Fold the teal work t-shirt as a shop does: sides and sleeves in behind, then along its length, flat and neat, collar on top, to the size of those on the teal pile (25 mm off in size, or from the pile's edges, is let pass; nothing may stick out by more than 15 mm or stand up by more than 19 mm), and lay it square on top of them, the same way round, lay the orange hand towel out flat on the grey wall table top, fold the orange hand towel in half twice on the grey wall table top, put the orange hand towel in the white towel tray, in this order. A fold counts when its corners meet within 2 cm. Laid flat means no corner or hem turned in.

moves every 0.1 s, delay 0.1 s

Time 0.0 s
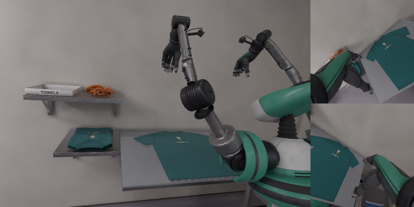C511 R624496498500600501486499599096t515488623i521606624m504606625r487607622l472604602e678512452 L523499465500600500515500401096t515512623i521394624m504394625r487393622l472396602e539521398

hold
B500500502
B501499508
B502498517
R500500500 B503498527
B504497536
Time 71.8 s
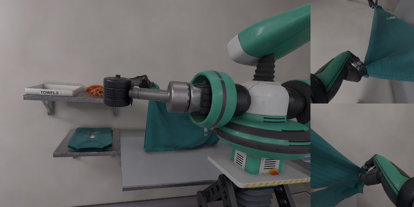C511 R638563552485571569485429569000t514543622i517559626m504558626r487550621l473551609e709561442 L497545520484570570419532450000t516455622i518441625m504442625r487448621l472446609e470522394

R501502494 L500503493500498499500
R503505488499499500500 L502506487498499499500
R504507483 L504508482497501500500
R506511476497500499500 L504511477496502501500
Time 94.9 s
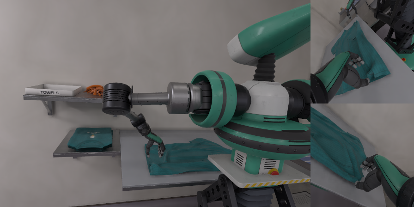C511 R653618482493596528479471593047t515516624i521578625m504578625r488578622l472580610e703551376 L509617466500600500404500473050t515486624i521421626m504420625r487420622l472418609e470529392

R497513500496500499500l501499500 L500516499
R497516499496500499500t500505500i500497500m500498500r500499500 L499520499
R497517499495500499500t500501500i500499500r500499500 L499520499e501504511
R496517499496500499500t500504500i500498500l500499500 L499520499
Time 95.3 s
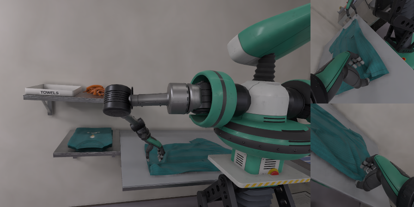C511 R652623482494597524478476595043t515519624i521576625m504576625r488577622l473579610e704554379 L508623466500600500404500473050t515486624i521421626m504420625r487420622l472418609e470531394

R497516499496500499500t500499500i501500500 L500518500500500500500
R497512499497500499500i501500500 L500514499
R498507500t500502500i500497500m500497500r500497500l500499500 L500509499t500497500i500503500m500503500r500503500l500503500
R499504500499500500500i499498500m500499500r500496500l500496500 Lt500494500m500502500r500507500l500506500
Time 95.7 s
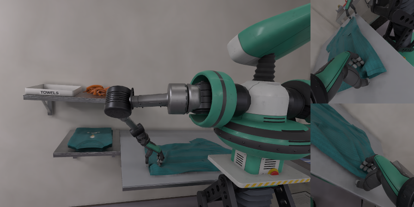C511 R651629481496598519478481596042t515519624i522575625m504576625r488577622l473578610e703558382 L508630466500600500404500474050t515486624i521421626m504420625r487420622l472418609e470533398

Rt501511498i499495499m500497499r500494500l500493500 Lt501484498i500508499m500504499l500506500
Rt500502500i500499500m500499500r500496500l500497500 Lt502475494i500513497m500507498r500506500l500505500
Rt500507499i500495500m500497500r500495500l500495500 Lt501481496i500511498m500507499r500504500l500505500
Rt499498501i500499501m500499501r500498500l500499500 Lt501485496i500510498m500508499r500505500l500506500
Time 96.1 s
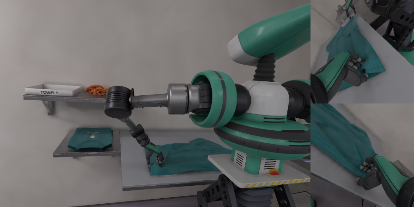C511 R651630481496598518478482596032t516525624i521571625m504573625r488571622l472573610e703558382 L508630466500600500404500473022t516466621i521432624m504427624r487427622l472425609e471533398

Rt499500500i500499500m500499500r500497500l500496500 Lt500495500i500505500r500506500l500506500
Rt501509498i500495499m500497499r500497500l500496500 Lt500501501m500504500r500506500l500506500
Rt500500501i500498500m500497500r499500500l500500499 Lt499506503i500500501r500506500l500505500
Rt500502501i500496500m500495500r500498500l500498500 Li500501501m500502501l500504500
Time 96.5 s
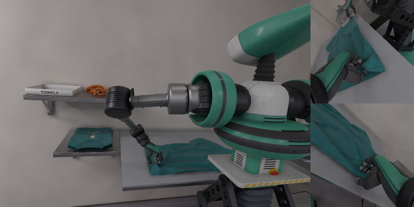C511 R651630481496598518478481596024t515530623i521567625m504570625r488567622l472569610e703558382 L508630466500600500404500473010t516460621i521437624m504433624r487434622l472432609e470533398

Rm500496500l500499500 Lt499505502i500500501r500503500l500503500
Rt500502500m500499500r500495500l500495500 Lr500503500l500503500
Rt501508498i500496499m500499499r500495500l500495500 Lt500503501m500501500r500503500l500503500
Rt500503500i500496500m500496500r500497500l500497500 Lt500498500i500503500m500502500
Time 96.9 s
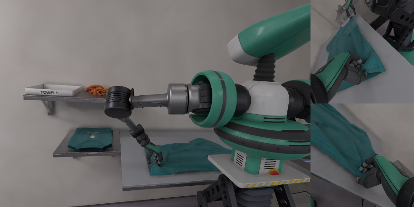C511 R651630481496598518478481596022t515529625i521565625m504567625r488564622l472566609e703558382 L508630466500600500404500473015t515466623i521437625m504435625r487438622l472437609e470533398

Lt501493498i500505499m500503500
Lm500503500r500501500
Rt500505499i500498500r500496500l500496500 Lt500495499m500503500r500502500l500502500
Rt501515496i500493498m500497499 Lt500500501i500501500m500501500
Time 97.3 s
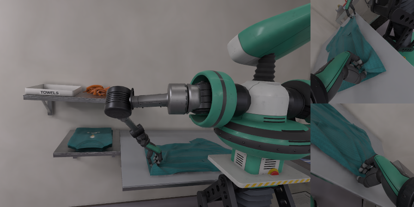C511 R651630481496598518478481596015t515532625i521561625m504563625r488562622l472564609e703558382 L508630466500600500404500473008t516461622i521440624m504438625r487440622l472438609e470533398

Rt501517494i500492497r500496500l500496500 Lt499502501r500502500
Rt502520492i499489496m500495498r500497500l500497500 Lt500496499i500504499m500502499l501502500
Rt502514494m500496498 Lt501488496i499509498m500505499r500502500
Rt503520490i499487495m500494497 Lt503478491i499513496m500507498
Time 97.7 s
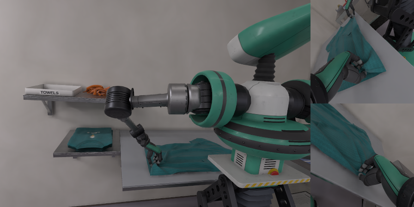C511 R651630481496598518478481596000t515543621i521557624m504560624r488557622l472559609e703558382 L508630466500600500404500473006t516461622i521441624m504439624r487443622l472441609e470533398

Rt503522489i500486495m500494498 Lt503476488i499515494m500507497l500501500
Rt504523488i500485494m500494498r500499500 Lt503476488i500516493m500507497r500502500l500502500
Rm500494498l501499500 Lt503476488m500507497
Rt503523488i499484493m500493497r500498500l501498500 Lm500507498r500502500l500502500
Li498517493m501508497
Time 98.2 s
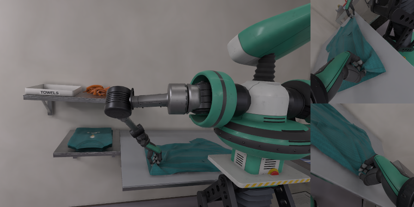C511 R651630481496598518478481596000t516545621i521558625m504559624r488556622l472558609e703558382 L508630466500600500404500473001t516458622i522442625m504442624r487445622l473443609e470533398

Ri498483493l500499500 Lt503475487r500501500l500501500
Li498518493m501508497r500501500l500501500
hold
Lr500501500
Lm500509497r500501500l500501500
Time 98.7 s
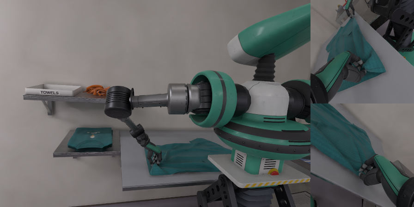C511 R651630481496598518478481596000t515545621i520558625m503559624r488555622l473556609e703558382 L508630466500600500404500473001t517458622i523442625m505442625r487447622l473445609e470533398

Lt502474487i497518493
Lm500509496r500501500
R500497501 L499498501i497519493m500509496l500501500
R500494504 L499494503501499500500t503473486i497519492r500501500
R500489507501500500500 L498488505502498500500l500501500
R500485510 L498484507503498500500i498520492m501509496r500501500
